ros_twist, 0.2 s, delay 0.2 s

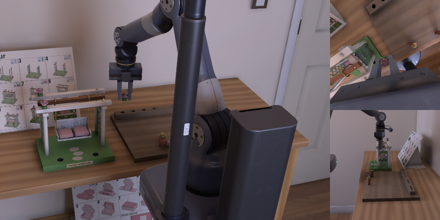R 506 117 209, -1 -1 -100, -24 -97 1, 23. Base. Camera -956 584 1021, 80 -34 -49, -35 -93 8

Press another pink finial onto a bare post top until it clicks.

twist: {linear: {x: 0.119, y: 0.137, z: 0.078}, angular: {x: -0.01, y: 0.01, z: 0.41}}
gripper: {position: 0.001}
cmd_vel: {linear: {x: 0.000, y: 0.000}, angular: {z: 0.00}}
